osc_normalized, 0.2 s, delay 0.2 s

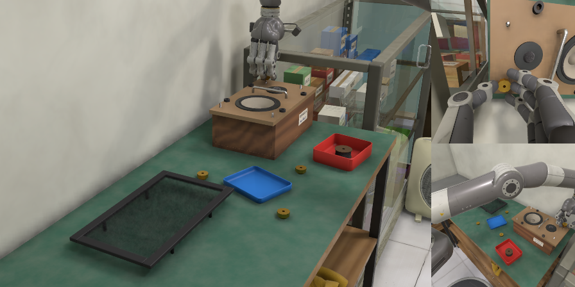R 638 -492 160, 2 6 -100, 26 96 6, 24, tips 0 -22 176, 30 15 177, 0 25 178, -30 16 177. Base. Camera 378 1218 683, 22 -88 -41, -97 -24 -1

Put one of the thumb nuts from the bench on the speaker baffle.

[0.001, -0.002, -0.003, 0.000, 0.000, 0.000, 0.89, 0.000, 0.000, 0.000, 0.000, 0.000, 0.000, 0.000, 0.000, 0.000, 0.000, 0.000, 0.000, 0.000, 0.000, 0.000]
